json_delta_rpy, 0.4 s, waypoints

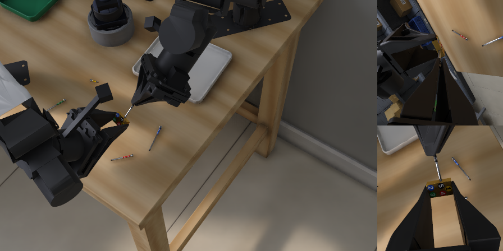R 302 -41 887, -35 63 -70, 90 43 -7, 30. L 285 3 916, 27 -68 -68, 25 74 -63, 4. Camera 826 -34 1676, -51 12 -85, 28 96 -3

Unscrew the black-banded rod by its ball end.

{"right": {"position": {"x": 0.4, "y": -1.2, "z": -1.6}, "rotation": {"roll": -0.6, "pitch": -0.3, "yaw": 0.1}, "grip": 0.26}, "left": {"position": {"x": 0.1, "y": -2.6, "z": -0.9}, "rotation": {"roll": -4.1, "pitch": 34.2, "yaw": 31.9}, "grip": 0.00}}
